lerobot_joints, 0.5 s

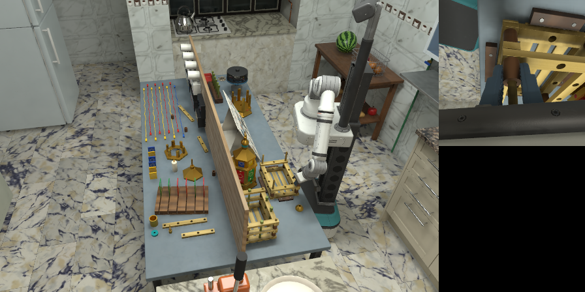R joints -82 53 93 -19 57 156, 191 487 91, 22 -39 -90, 87 49 0, 19. Torso joints 600. Base. Camera 522 1750 1369, 5 -77 -64, -100 -7 0
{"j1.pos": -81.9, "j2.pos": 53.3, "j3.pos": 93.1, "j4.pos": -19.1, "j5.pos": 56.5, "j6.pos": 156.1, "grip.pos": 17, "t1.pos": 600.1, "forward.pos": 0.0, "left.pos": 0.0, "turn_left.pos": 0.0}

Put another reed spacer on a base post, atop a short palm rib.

{"j1.pos": -81.9, "j2.pos": 53.3, "j3.pos": 93.1, "j4.pos": -19.1, "j5.pos": 56.5, "j6.pos": 156.1, "grip.pos": 33, "t1.pos": 600.0, "forward.pos": 0.0, "left.pos": 0.0, "turn_left.pos": 0.0}
